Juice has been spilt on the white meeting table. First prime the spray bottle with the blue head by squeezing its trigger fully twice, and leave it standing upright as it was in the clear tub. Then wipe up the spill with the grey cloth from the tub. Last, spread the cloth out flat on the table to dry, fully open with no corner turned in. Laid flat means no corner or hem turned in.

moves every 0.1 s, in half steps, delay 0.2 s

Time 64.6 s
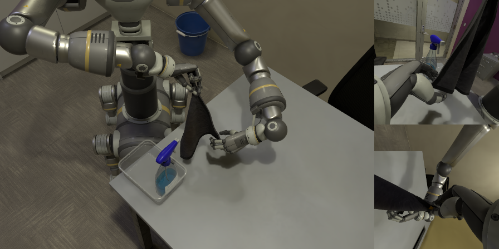C553 R510684421555571457562500579000t514536605i521543606m505541605r492536547l482535543e398634420 L531734414446562557572499569032t513483604i520438605m505438605r492467555l482467550e558696479

Lt500496500i500504500m500504500
Lt500497500i500504500m500504500
Lt500497500i500504500m500504500
Li500504500m500504500
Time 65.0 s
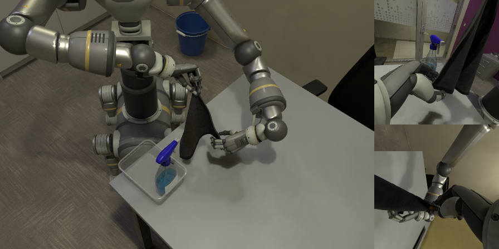C553 R510684421555571457562500579000t514536605i521543606m505541605r492536547l482535543e398634420 L531734414446562557572499569023t513478604i520443605m505442605r492467555l482467550e558696479

Lt500497500i500504500m500504500
Li500504500m500504500
Lt500497500i500504500m500504500
Lt500497500i500504500m500504500
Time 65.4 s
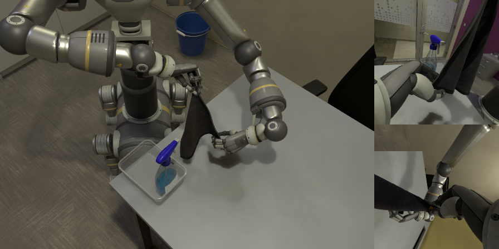C553 R510684421555571457562500579000t514536605i521543606m505541605r492536547l482535543e398633420 L531734414446562557572499569017t513476604i520447605m505447605r492467555l482467550e558696479

Lt500497500i500504500m500504500
Lt500497500i500505500m500504500
Lt500497500i500505500m500504500
Lt500496500i500505500m500504500
